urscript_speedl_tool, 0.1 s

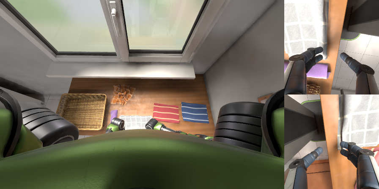R 71 1008 11, 1 100 5, 1 -5 100, 44, tips 0 -31 146, 12 30 147, -12 30 147. L -174 1007 21, 0 100 5, 0 5 -100, 44, tips 0 31 146, 12 -30 147, -12 -30 147. Base. Head 0 69. Camera 1054, 0 93 36, 100 0 0

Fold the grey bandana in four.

speedl(in_tool([0.000, 0.010, -0.032, -0.06, 0.00, 0.00]), a=5) # right
rq_move(166) # right
set_thumb([0.000, 0.000, 0.000]) # right
set_index([0.000, 0.000, 0.000]) # right
set_middle([0.000, 0.000, 0.000]) # right
speedl(in_tool([-0.001, -0.010, -0.031, 0.06, 0.00, 0.00]), a=5) # left
rq_move(167) # left
set_thumb([0.000, 0.000, 0.000]) # left
set_index([0.000, 0.000, 0.000]) # left
set_middle([0.000, 0.000, 0.000]) # left
set_base([0.000, 0.000, 0.00])
set_head([0.00, 0.00])
